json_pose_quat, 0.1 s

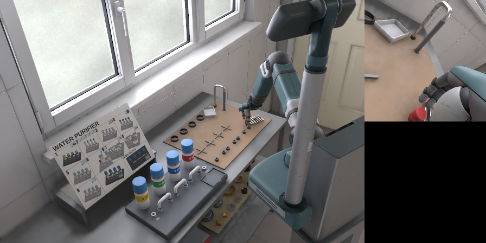R 655 -234 48, 0 0 -100, 92 -39 0, 34, tips 15 22 125, 21 71 125, 4 72 125. Base. Camera -571 822 1166, 72 -39 -57, -51 -86 -6
{"arm": {"position": [0.655, -0.234, 0.048], "rotation": [0.001, -0.834, -0.552, -0.001], "gripper": 0.034, "thumb": [0.015, 0.022, 0.125], "index": [0.021, 0.071, 0.125], "middle": [0.004, 0.072, 0.125]}, "base": [0.000, 0.000, 0.000]}

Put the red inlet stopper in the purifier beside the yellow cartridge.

{"arm": {"position": [0.655, -0.234, 0.043], "rotation": [0.000, -0.833, -0.553, 0.000], "gripper": 0.035}}
